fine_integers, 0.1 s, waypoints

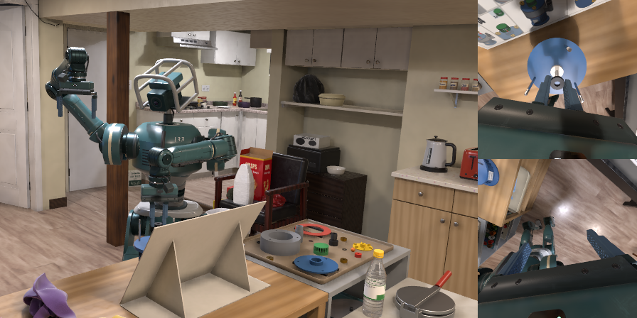R 297 -292 467, 0 0 -100, 0 -100 0, 110. L 589 60 169, 0 -1 -100, 26 -97 1, 25. Base. Camera 2045 297 652, -98 1 -18, 0 100 5
29668,-29204,46707,-31412,-5,1,11000,58906,6046,16927,31087,4123,53,2491,0,0,0

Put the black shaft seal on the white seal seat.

29691,-29209,46665,-31413,-5,0,11000,58906,6050,16885,31131,4093,286,1800,-40,8,4
